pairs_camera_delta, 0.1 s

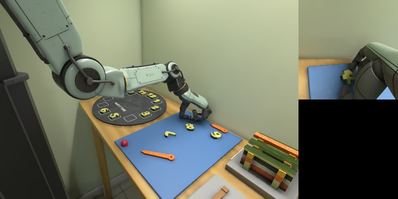R 205 94 722, 3 90 44, 100 2 -10, 27, tips 22 24 128, 22 89 130, 8 52 89, -13 49 79. Base. Camera 1270, 0 -90 -44

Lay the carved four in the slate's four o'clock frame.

position x=+0 y=+3 z=+1 rotation rx=-0.1 ry=+0.1 rz=+0.0 grip=-6 thumb thumb_x=+0 thumb_y=+5 thumb_z=+0 index index_x=+0 index_y=-5 index_z=+0 middle middle_x=+0 middle_y=+0 middle_z=+1 ring ring_x=+0 ring_y=+0 ring_z=+0 | base forward=+0 left=+0 turn_left=+0.0
